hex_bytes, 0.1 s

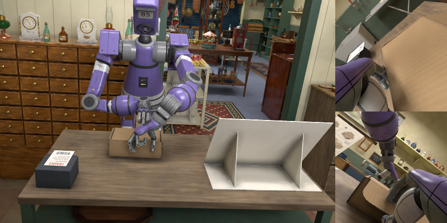R -70 576 1349, 2 68 -73, 1 -73 -68, 31, tips 15 28 124, 23 70 124, 6 78 126, -10 40 66. L -63 577 1136, 2 99 -12, 99 0 14, 58, tips 14 -10 124, 23 -84 125, 7 -83 125, -10 -41 65. Base. Camera 630, 2 33 94, 100 -7 0

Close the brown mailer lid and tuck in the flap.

8007F481782A801802CA48008008008008008008017E27FA8008008008008008008008008006477FD80C7F9800800800800800800800809811800800800
